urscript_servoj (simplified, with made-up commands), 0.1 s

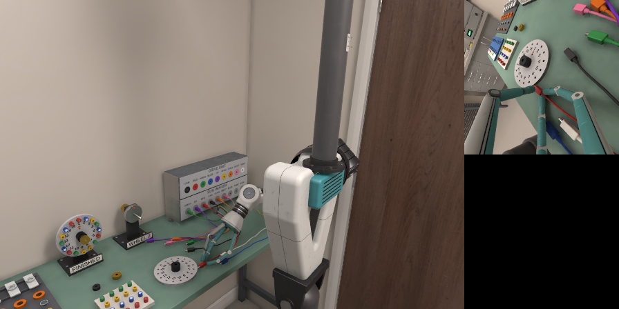R joints 43 67 -78 110 -73 34 -67, 398 -70 14, 10 74 -67, -9 -66 -74, 14, tips 0 -22 199, 9 4 200, -7 5 200. Torso joints 400. Base. Camera -272 614 716, 61 -74 -29, -77 -64 2
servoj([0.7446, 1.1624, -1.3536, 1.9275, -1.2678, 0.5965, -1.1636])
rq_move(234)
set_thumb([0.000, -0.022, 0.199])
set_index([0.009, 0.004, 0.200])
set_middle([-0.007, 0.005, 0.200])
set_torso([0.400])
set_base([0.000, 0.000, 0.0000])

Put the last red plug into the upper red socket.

servoj([0.7436, 1.1594, -1.3549, 1.9251, -1.2699, 0.5964, -1.1647])
rq_move(255)
set_index([-0.006, 0.001, 0.195])
set_middle([0.004, 0.002, 0.198])
